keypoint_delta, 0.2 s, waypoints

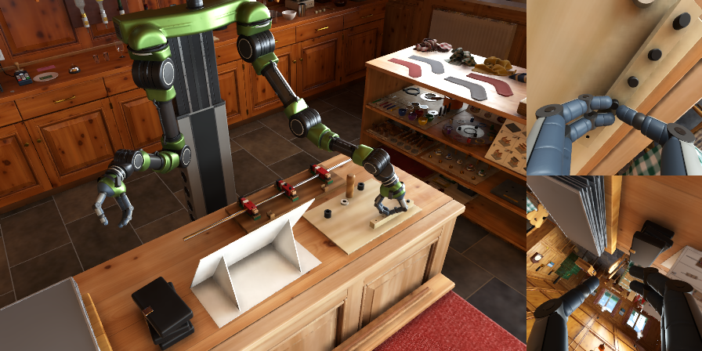R -508 821 947, 16 55 -82, 61 60 52, 41, tips 0 -30 145, 12 29 147, -12 29 147. L 424 1061 1200, 0 100 0, 90 0 -44, 2, tips 0 11 130, 12 -11 131, -12 -6 131. Base. Camera 1967, -3 58 81, 100 6 0

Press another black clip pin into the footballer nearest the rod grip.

R500500500t500500501i500500501m500500501 L500501500496499502504499498t500497498i500503498m500499499 B500500500
